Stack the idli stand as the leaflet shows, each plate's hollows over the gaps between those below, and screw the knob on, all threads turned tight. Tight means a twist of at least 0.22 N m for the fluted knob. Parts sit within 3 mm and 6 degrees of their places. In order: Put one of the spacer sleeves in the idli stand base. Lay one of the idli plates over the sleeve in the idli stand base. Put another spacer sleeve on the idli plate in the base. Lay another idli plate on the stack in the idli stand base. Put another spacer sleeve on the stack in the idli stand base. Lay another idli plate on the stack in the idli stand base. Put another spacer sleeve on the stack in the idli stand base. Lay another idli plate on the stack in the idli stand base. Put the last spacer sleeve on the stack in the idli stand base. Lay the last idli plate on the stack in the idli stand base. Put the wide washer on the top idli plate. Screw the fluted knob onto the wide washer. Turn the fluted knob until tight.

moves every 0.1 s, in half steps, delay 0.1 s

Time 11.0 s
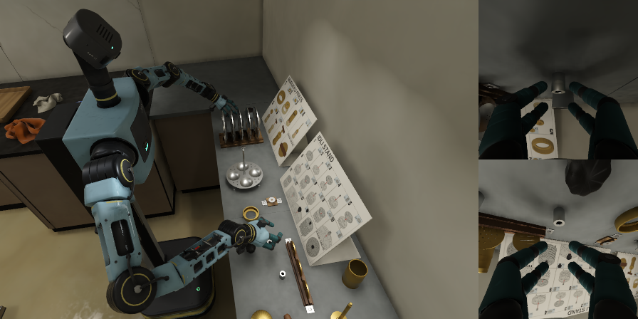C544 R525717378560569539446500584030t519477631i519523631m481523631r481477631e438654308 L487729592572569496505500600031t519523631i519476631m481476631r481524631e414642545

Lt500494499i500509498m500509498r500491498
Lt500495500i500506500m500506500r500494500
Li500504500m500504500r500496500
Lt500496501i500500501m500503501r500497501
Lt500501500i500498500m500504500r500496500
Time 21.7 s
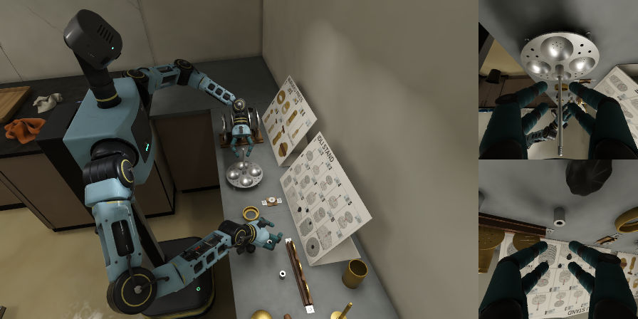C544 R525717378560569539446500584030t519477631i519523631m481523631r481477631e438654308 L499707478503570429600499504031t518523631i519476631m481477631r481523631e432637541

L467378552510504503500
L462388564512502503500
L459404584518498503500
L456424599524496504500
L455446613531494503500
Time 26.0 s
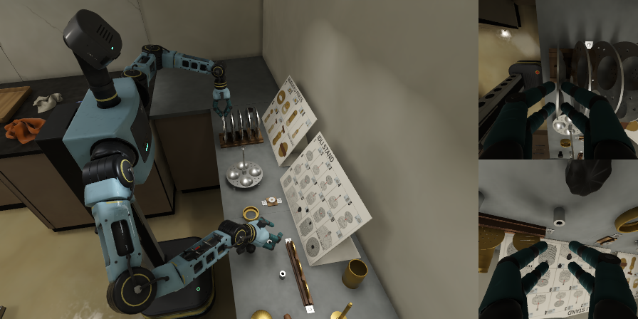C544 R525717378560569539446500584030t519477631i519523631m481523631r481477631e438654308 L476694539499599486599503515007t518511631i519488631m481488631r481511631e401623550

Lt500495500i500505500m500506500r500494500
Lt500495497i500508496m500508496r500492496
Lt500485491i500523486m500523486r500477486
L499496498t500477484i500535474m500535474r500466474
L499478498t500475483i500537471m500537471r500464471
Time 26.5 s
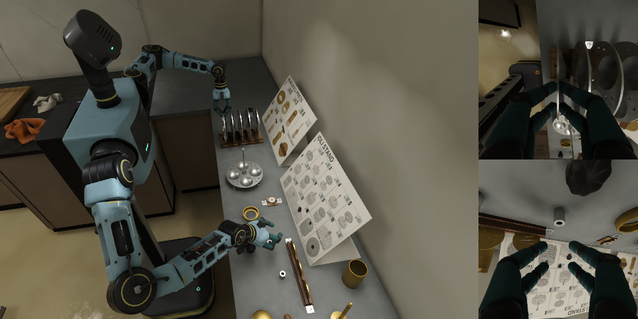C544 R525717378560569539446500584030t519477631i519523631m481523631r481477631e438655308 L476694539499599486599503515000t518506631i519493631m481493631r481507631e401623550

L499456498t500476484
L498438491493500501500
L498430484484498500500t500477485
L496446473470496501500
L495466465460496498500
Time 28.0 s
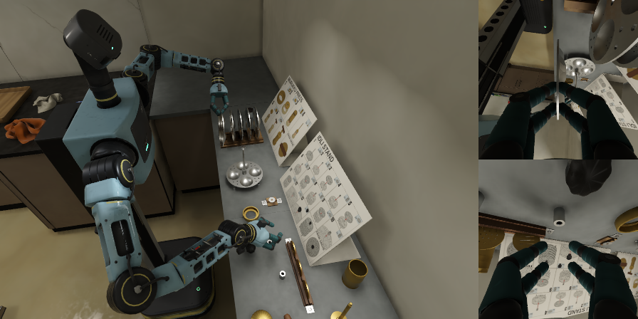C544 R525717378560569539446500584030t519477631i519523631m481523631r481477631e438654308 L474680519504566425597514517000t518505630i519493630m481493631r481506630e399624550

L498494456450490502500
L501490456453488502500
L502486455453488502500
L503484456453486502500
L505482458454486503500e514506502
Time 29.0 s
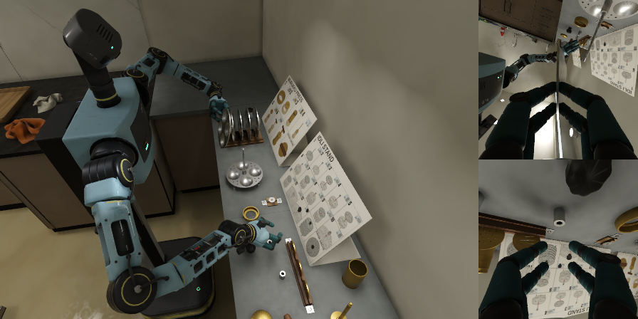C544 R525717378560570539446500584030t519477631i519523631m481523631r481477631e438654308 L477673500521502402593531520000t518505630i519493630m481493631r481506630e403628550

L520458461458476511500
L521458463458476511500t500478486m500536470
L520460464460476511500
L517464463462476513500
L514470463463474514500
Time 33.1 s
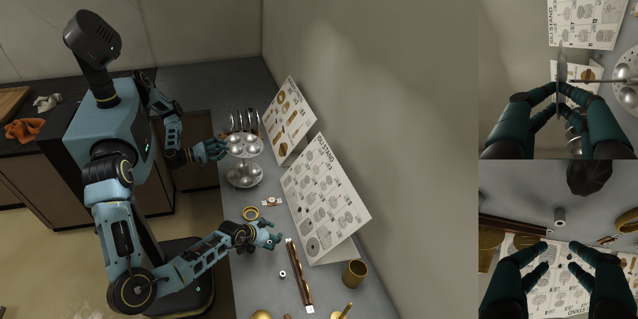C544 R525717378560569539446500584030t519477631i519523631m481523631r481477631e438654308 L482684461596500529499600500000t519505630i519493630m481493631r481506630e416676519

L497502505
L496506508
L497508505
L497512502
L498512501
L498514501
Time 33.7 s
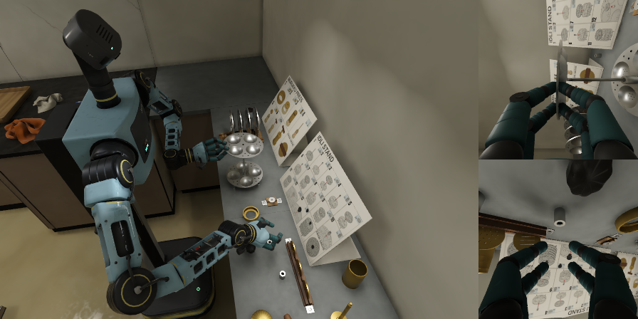C544 R525717378560569539446500584030t519477631i519523631m481523631r481477631e438654308 L482685461596500529500600500000t519505630i519493630m481493631r481506630e415676520

L497514502
L496514501
L496512501t499479488i501537470m501537469
L498512501
L498510501
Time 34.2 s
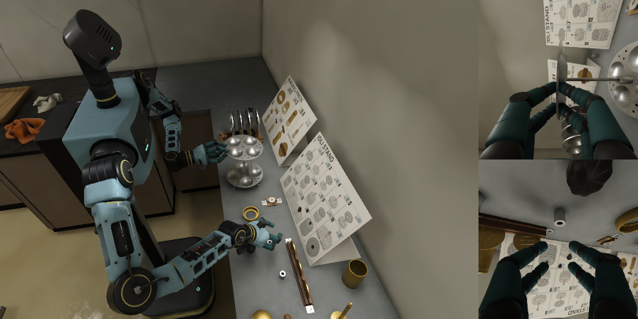C544 R525717378560569539446500584030t519477631i519523631m481523631r481477631e438654308 L482688461596500529500600500000t519505630i519493630m481493631r481506630e415677520

hold
hold
hold
R498514504500494500500 L498516501
R498532507499486498500 L497536500500498500500
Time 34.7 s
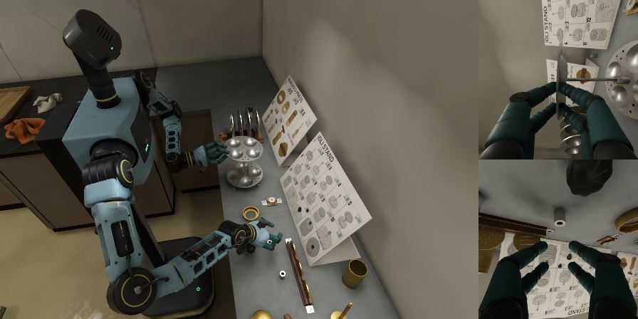C544 R525717378560569539446500584030t519477631i519523631m481523631r481477631e438654308 L482690461596500529499600500000t518505630i519493630m481493631r481506630e415677519

R498548507499482498500 L499560498
R498554507499484498500 L499572498500496500500
R498550504500488500500 L499578498e500516474
R497540502 L497580500500496500500e502516470
R497524502 L497580500e502516470
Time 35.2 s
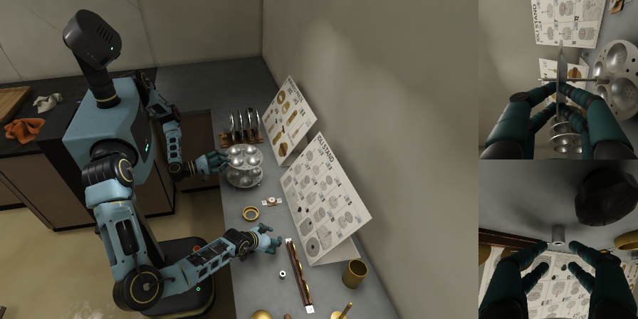C544 R525727379556569545437500578030t519477631i519523631m481523631r481477631e440657310 L482704461595500531500600500000t518505630i519493630m481493631r481506630e414680515

L497578500e499518467
L497572500498498501500e498516468
L497562500
L497546500
L498530501
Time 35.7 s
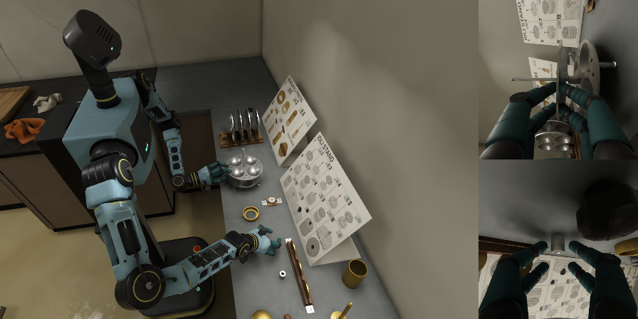C544 R525730379556569546437500577030t519477631i519523631m481523631r481477631e441658311 L482719461595500532500600500000t518505630i519493630m481493631r481506630e414683509

L498516501500498500500
hold
hold
hold
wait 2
R497498502
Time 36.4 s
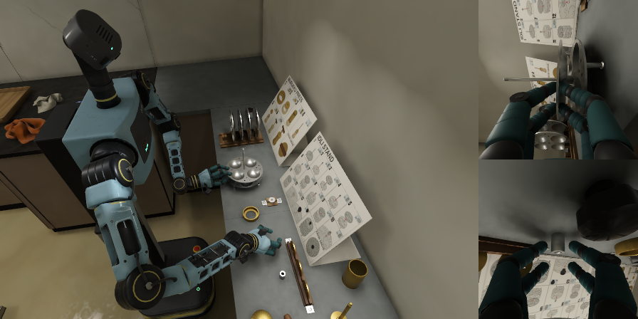C544 R525730380556569546437500577030t519477631i519523631m481523631r481477631e441658311 L482722461594500533500600500000t518505630i519494630m481493631r481506630e413684506

hold
hold
R497498502
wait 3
Rt500512500i500488500m500488500r500512500 Lt500489495i500521487m500522487r500480488
R499498498t500504499i500495499m500495499r500505499 L497500502500500500500t500499500i500501500m500499500r500499500
Rt500504500i500496500m500496500r500504500 Lt500502500i500498500m500498500r500502500
Rt500501500i500499500m500494500r500506500 Lt500504500i500496500m500496500r500504500
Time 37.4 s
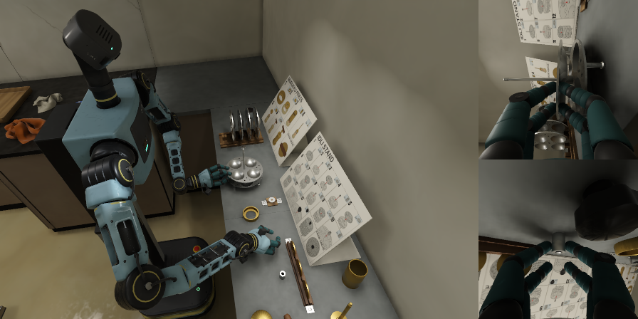C544 R525730380556569546437500577018t519483631i519517631m481517631r481483631e441658311 L482722461594500533500600500000t518507631i519492631m481491631r481507631e413684506

Rt500500501m500495500r500505500 Lt500507500i500494500m500494500r500508500
Rt500499500m500495500r500505500 Lt500508500i500493500m500494500r500508500
Rt500504498i500494498m500496498r500504498 Li500495500r500505500
R498496501t500510496i500486495m500490495r500510495 L494498499t500502501i500498500m500498500
R498480501t500513496i500482493m500485493r500515493 L479500493
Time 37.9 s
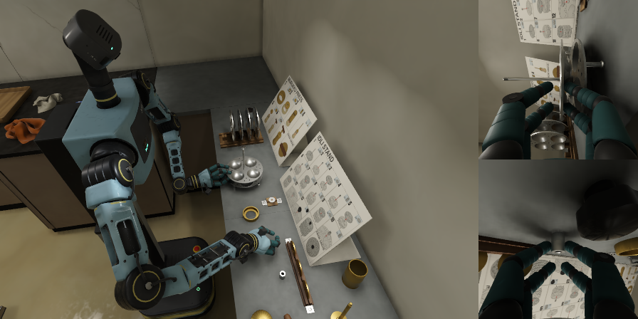C544 R525730379556569546437500577016t519484631i519516631m481511630r481489630e441658311 L482722461594500533500600500015t518516630i519485631m481485631r481515631e413684506

R497460505m500488494r500512494 L461500490
R494438518500496500500m500492496r500508496 L443494489503504500500
R486426537498492501500i500483493 L436482497506508498500
R482420563500484503500 L447456520515516496500e489476557
R476418588500478503500 L467430545524524491500
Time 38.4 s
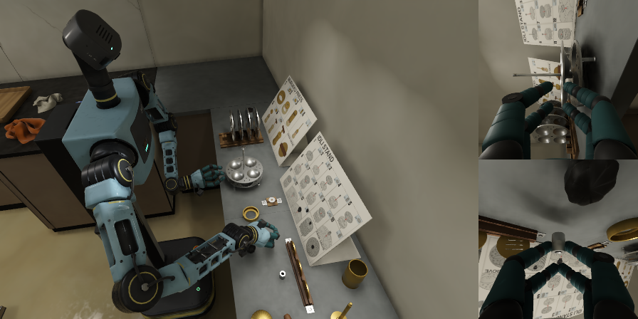C544 R524719383554570547435500576013t519486631i519515631m481506628r481494628e441654309 L473721459595500530500600502014t518515631i519485631m481485631r481515631e410684507

R473418604500474503500 L482410563530532489500
R469418609500474503500 L488404568531534488500
R468420610501472504500 L487400570531536488500
R466422609501472504500 L487398570532536485500
R469424609502470503500 L488398568532536485500
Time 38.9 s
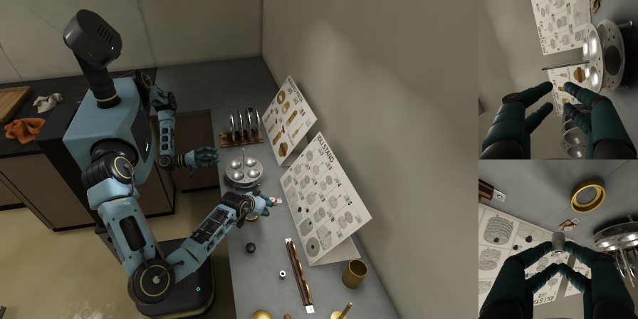C544 R518702405543571555422498563013t519486631i519515631m481506628r481494628e448654313 L469702471599490506508597522014t518515631i519485631m481484631r481515631e408670530

R469426609504470502500 L490398567532536485500
R469426612506470501500 L491402566533536487500
R469428612507468499500 L492408563533536487500
R469434615506466498500 L495422555532534489500
R468440617506464498500 L499436547534534491500
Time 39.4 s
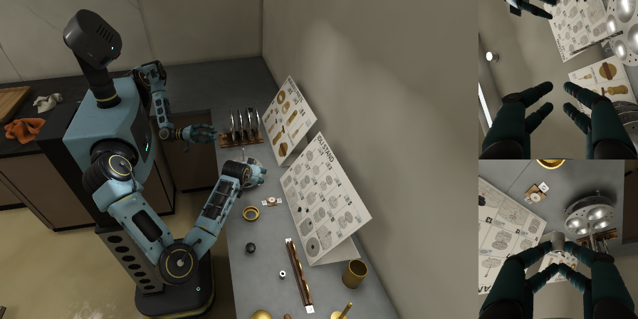C544 R512687429529570565410496544013t519486631i519515631m481506628r481494628e459658324 L467681484596484477524589539014t518515631i519485631m481484631r481515631e398640548

R468448620503460498500 L504450537533534494500
R468454620502458496500 L508460532535536495500
R468464617499456496500 L511470527534536498500
R469470615498456494500 L513476526534534498500
R473482601498460494500 L513482520536534500500
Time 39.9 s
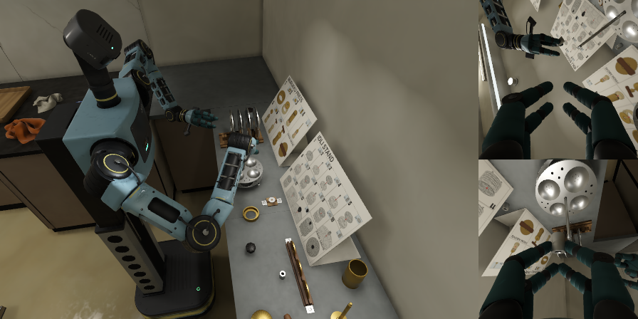C544 R505677455509569572401498514013t519486631i519515631m481506628r481494628e472658344 L469672491586490449539576551014t518515631i519485631m481484631r481515631e387617549

R477492583499468496500 L515486519536534500500
R484510551500480497500 L517488515536534500500
R492524522 L518490513536532500500
R497524502 L519492511535532503500
L520494512537532501500
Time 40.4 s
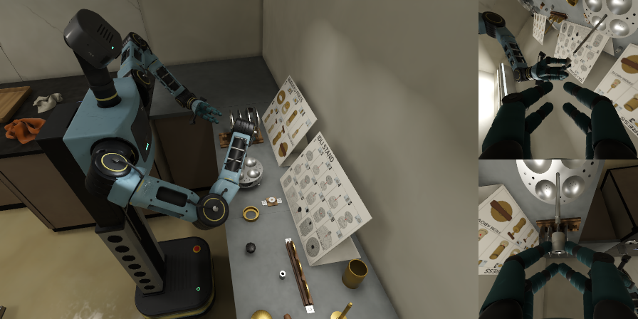C544 R501678470497570572400500496013t519486631i519515631m481506628r481494628e477656360 L472670495570506429553562558014t518515631i519485631m481484631r481515631e384610547

L518496513537532501500
L518498519537532501500e515502503
L517500522537530501500e514506504
L516500523538530503500
L514500524538530503500
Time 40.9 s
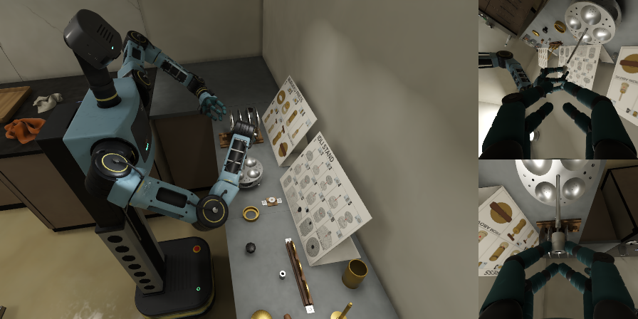C544 R501679470497569572400500496013t519486631i519515631m481506628r481494628e476657360 L476670499551528419567547558014t518515631i519485631m481484631r481515631e386608548

L516500526538530503500
L515502532540530502500
L515504534540528502500
L513506538540526502500
L512508541540526502500
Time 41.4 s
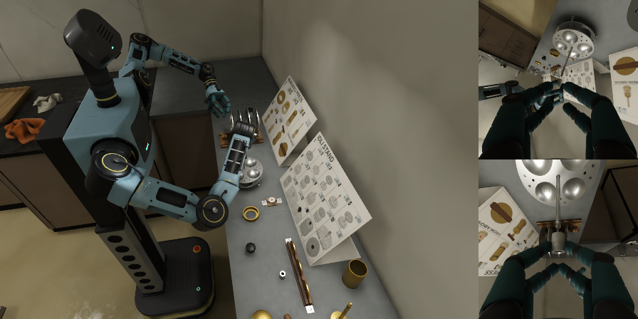C544 R501679469497569572400500496013t519486631i519515631m481506628r481494628e476657360 L479671506533552421578532553014t518515631i519485631m481484631r481515631e390611549

L511510545541526500500
L510512551542526502500
L510512551544524501500
L510512551543524499500
L510512551543524499500
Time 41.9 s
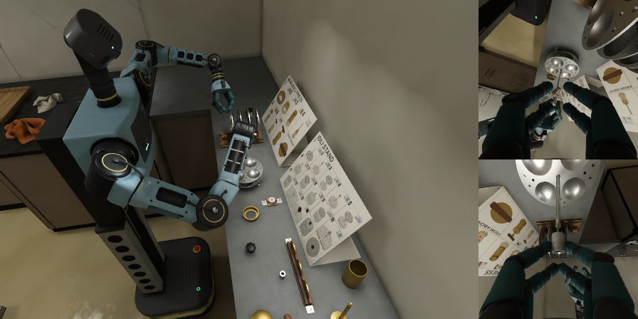C544 R501679469497569572400500496013t519486631i519515631m481506628r481494628e476657360 L482674517518574435588518545014t518515631i519485631m481484631r481515631e396618550

L507512551541526500500
L507512551542526502500
L509514549542526502500
L509514549544526501500
L509514549544526501500
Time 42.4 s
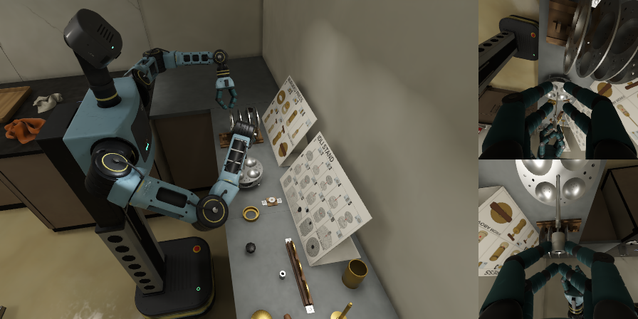C544 R501679469497569572400500496013t519486631i519515631m481506628r481494628e476657360 L484678530508591458595506531014t518515631i519485631m481484631r481515631e402628550

L507514548544526501500
L508518545541526500500
L503528533530520499500
L501536517518512501500
L499528506
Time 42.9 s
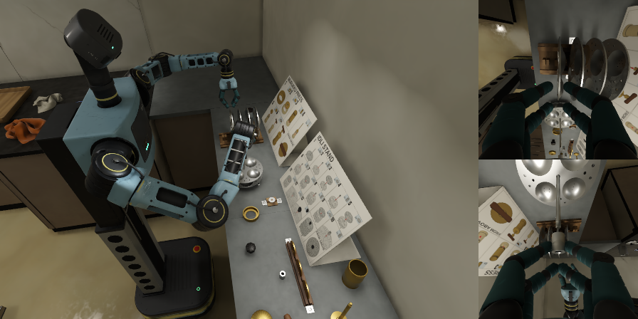C544 R501679469497569572400500496013t519486631i519515631m481506628r481494628e476657360 L486682540502599484599500516014t518515631i519485631m481484631r481515631e408633549

L499514498504502499500
hold
hold
hold
hold
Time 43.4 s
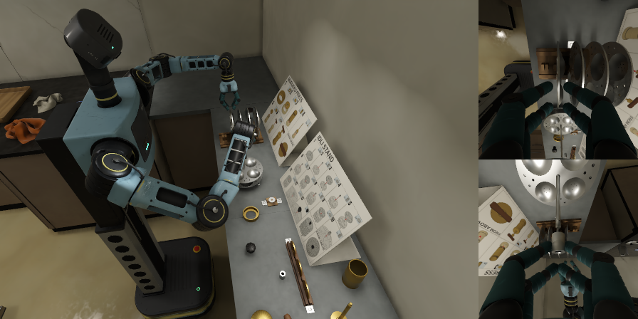C544 R501679469497569572400500496013t519486631i519515631m481506628r481494628e476657360 L486685541502599487599499515014t518515631i519485631m481484631r481515631e408634549

hold
R499500496
R498500494 L498498494
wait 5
R499500498
R499504498
R499506498
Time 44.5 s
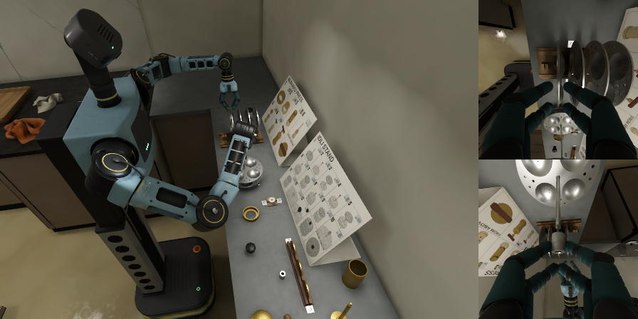C544 R501679469497569572400500496013t519486631i519515631m481506628r481494628e476657359 L486685541502599487599499515014t518515631i519485631m481484631r481515631e408634549

R498508497
R498510497
R498510497
R498510497
R498510497
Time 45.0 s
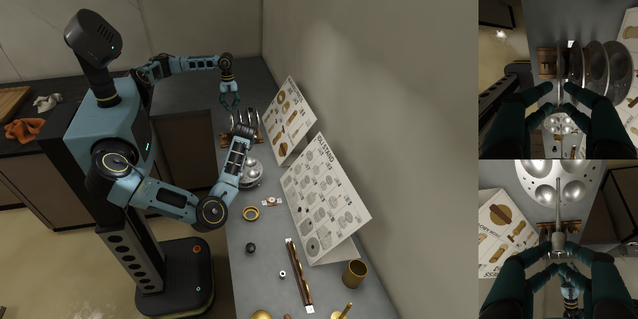C544 R501681469497569572400500496013t519486631i519515631m481506628r481494628e475658359 L486685541502599487599499515014t518515631i519485631m481484631r481515631e408634549

R498510497
R499508498
hold
hold
hold
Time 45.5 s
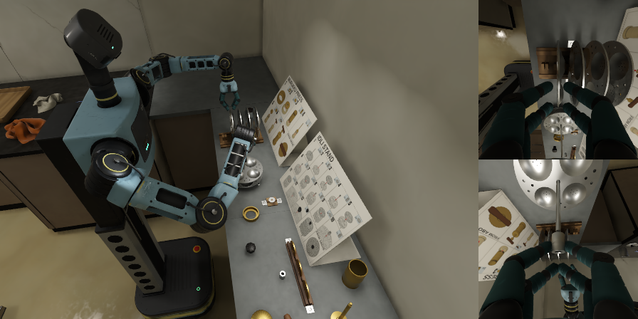C544 R501683469497569572400500496013t519486631i519515631m481506628r481494628e475659359 L486685541502599487599499515014t518515631i519485631m481484631r481515631e408634549

R498516497 L499510498500500503500
R498536497 L502522499499500506500
R498558497 L502532499
R498570497 L502534499500500503500
R498576497 L500532497
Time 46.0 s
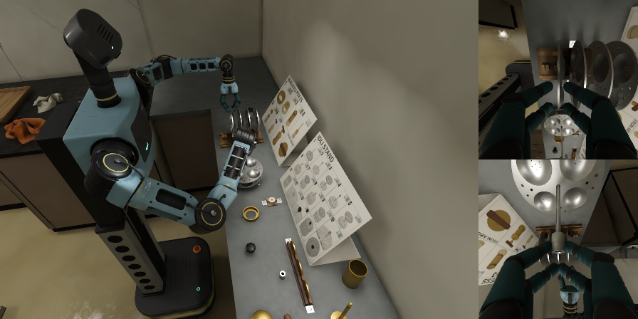C544 R501688469497569572400500496013t519486631i519515631m481506628r481494628e474661359 L486688541500599486599502514014t518515631i519485631m481484631r481515631e409636548

R498578497 L498528497
R499578498 L498516497500500500500
R499576498
R498570497
R498558497
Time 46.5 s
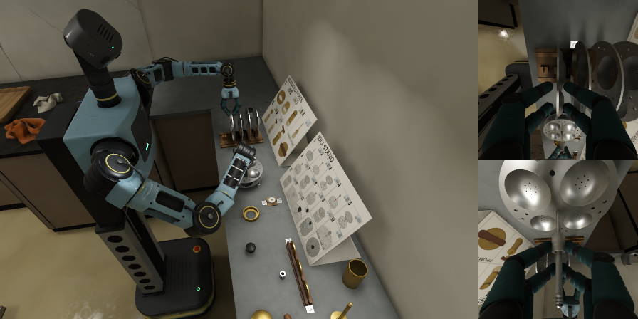C544 R501705469497569572400500496013t519486631i519515631m481506628r481494628e470666360 L486694541499599486599503514014t518515631i519485631m481484631r481515631e410638548

R498544497
R498528497
R498516497
R498506497
hold
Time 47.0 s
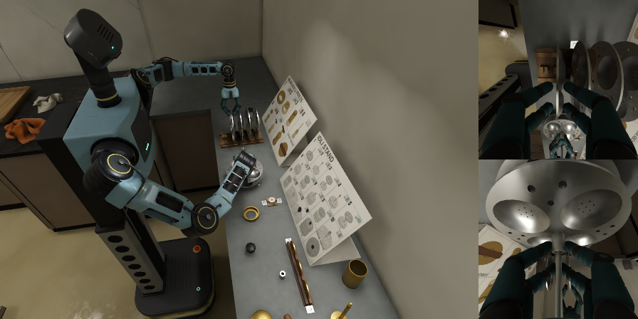C544 R501715469497569572400500496013t519486631i519515631m481506628r481494628e467669362 L486694541499599486599503514014t518515631i519485631m481484631r481515631e410638548

hold
Rt500508497i500487495m500494497r500506497 Lt500494500i500505500m500505500r500496500
Rt500503499i500496499m500498499r500502499
Rt500499500i500501500m500501500r500499500 Lt500494500i500505500m500505500r500496500
Rt500497500i500503500m500503500r500497500 Lt500494500i500505500m500506500r500496500
